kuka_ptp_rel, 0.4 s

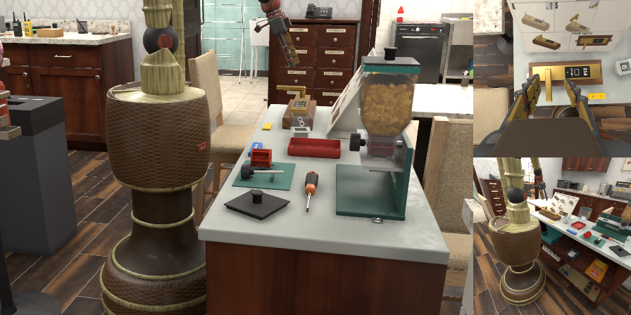R joints -52 -3 19 118 -27 28 56, 391 364 979, 37 13 -92, 31 -95 0, 55. Torso joints 139. Base. Camera 1135 -1404 1241, -46 82 -33, 87 49 0

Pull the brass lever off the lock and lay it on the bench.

PTP_REL {A1 0.02, A2 -0.22, A3 -0.06, A4 -0.27, A5 0.47, A6 0.49, A7 -0.55}
SET_torso({t1 -17.0})
